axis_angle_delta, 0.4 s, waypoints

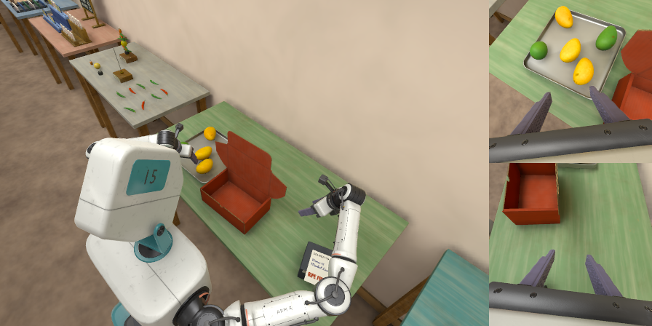R 605 -190 161, 10 49 -86, 98 -19 1, 68. L 440 376 162, 39 26 -88, 55 -84 0, 84. Base. Camera -13 -410 1046, 51 47 -72, 68 -73 0

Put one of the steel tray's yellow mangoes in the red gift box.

right position: -0.1 0.0 0.0
left position: -0.1 0.0 0.0; rotation: -0.03 -0.99 0.13 0.1
base: 5.5 0.0 -0.9
